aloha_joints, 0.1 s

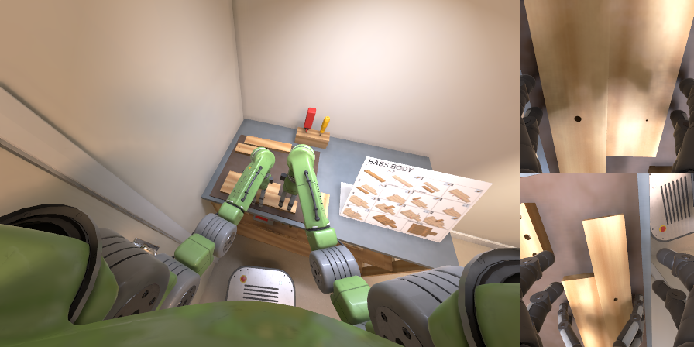R joints -17 -20 65 67 58 -146 -85, 447 -87 119, -1 0 -100, -94 33 1, 99, tips 18 -59 147, 18 56 146, -18 57 146, -18 -57 146. L joints -21 1 44 52 40 -119 -131, 505 37 30, 0 0 -100, 98 -21 0, 126, tips 19 78 144, 18 -77 144, -18 -78 145, -18 78 145. Torso joints 810. Base. Camera 104 7 794, 55 5 -83, 10 -100 0
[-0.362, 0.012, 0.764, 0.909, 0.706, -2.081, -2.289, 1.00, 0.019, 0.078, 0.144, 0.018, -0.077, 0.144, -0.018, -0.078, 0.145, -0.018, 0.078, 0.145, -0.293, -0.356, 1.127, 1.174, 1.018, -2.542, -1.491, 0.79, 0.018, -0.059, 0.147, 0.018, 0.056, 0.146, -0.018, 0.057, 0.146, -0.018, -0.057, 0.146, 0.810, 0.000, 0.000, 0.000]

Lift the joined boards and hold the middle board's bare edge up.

[-0.363, 0.014, 0.751, 0.909, 0.694, -2.060, -2.300, 1.00, 0.019, 0.078, 0.145, 0.018, -0.077, 0.144, -0.018, -0.078, 0.144, -0.018, 0.078, 0.145, -0.293, -0.356, 1.127, 1.174, 1.018, -2.542, -1.491, 0.66, 0.018, -0.053, 0.147, 0.018, 0.043, 0.146, -0.018, 0.044, 0.146, -0.018, -0.045, 0.146, 0.810, 0.000, 0.000, 0.000]
